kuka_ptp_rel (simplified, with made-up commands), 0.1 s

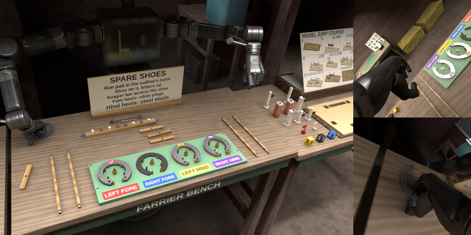R joints 68 81 -105 84 107 -87 -158, 217 -518 -4, 0 0 -100, -91 40 0, 19, tips 17 23 107, 17 71 107, 6 44 74, -10 40 66, -21 39 59. L joints 81 65 -60 91 84 -74 4, 523 365 302, 0 0 -100, -94 34 0, 19, tips 17 -23 106, 17 -71 108, 6 -44 74, -10 -40 66, -22 -39 59. Torso joints 382. Base. Camera 1396 -405 920, -72 37 -59, 40 91 7

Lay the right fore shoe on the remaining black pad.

R: GRIP(16.9)
R: SET_thumb({thumb_x 0.7, thumb_y 3.2, thumb_z -0.7})
R: SET_index({index_x 0.5, index_y -2.6, index_z 0.4})
